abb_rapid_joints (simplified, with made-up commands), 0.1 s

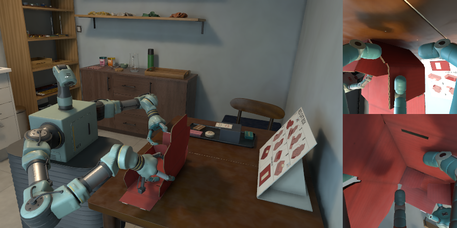R joints 74 51 -58 114 101 -67 -64, 553 -116 45, 47 66 -58, -81 59 1, 72, tips 0 -45 146, 37 21 146, -38 22 146. L joints 85 60 -69 135 -126 73 134, 470 141 46, 54 -53 -66, 37 85 -37, 54, tips 0 35 136, 30 -17 136, -31 -17 137. Torso joints 65. Base. Camera 793 -962 620, -24 91 -34, 96 27 4
T_ROB_R: MoveAbsJ [73.7,50.7,-58.3,114.4,100.6,-67.2,-64.4], v10, fine, tool0;
T_ROB_R: g_MoveTo 71.9;
T_ROB_R: Set_thumb [0.0,-44.8,146.4];
T_ROB_R: Set_index [37.4,21.4,146.3];
T_ROB_R: Set_middle [-38.0,22.0,146.0];
T_ROB_L: MoveAbsJ [85.3,59.8,-69.0,134.9,-126.3,73.3,134.3], v10, fine, tool0;
T_ROB_L: g_MoveTo 54.1;
T_ROB_L: Set_thumb [0.0,34.8,135.9];
T_ROB_L: Set_index [30.2,-17.3,135.9];
T_ROB_L: Set_middle [-31.2,-17.0,136.5];
Set_torso [65.1];
Set_base [0.0,0.0,0.0];

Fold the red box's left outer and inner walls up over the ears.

T_ROB_R: MoveAbsJ [72.1,50.7,-58.7,114.9,98.1,-66.4,-64.3], v100, fine, tool0;
T_ROB_R: g_MoveTo 96.5;
T_ROB_R: Set_thumb [0.0,-42.3,146.2];
T_ROB_R: Set_index [74.5,30.7,142.9];
T_ROB_R: Set_middle [-38.3,22.3,146.1];
T_ROB_L: MoveAbsJ [87.9,51.6,-69.4,137.7,-135.7,80.2,145.2], v400, fine, tool0;
T_ROB_L: g_MoveTo 53.8;
T_ROB_L: Set_thumb [0.0,35.0,135.9];
T_ROB_L: Set_index [30.2,-17.1,135.2];
T_ROB_L: Set_middle [-31.3,-17.8,137.3];
Set_base [0.0,-0.1,0.0];
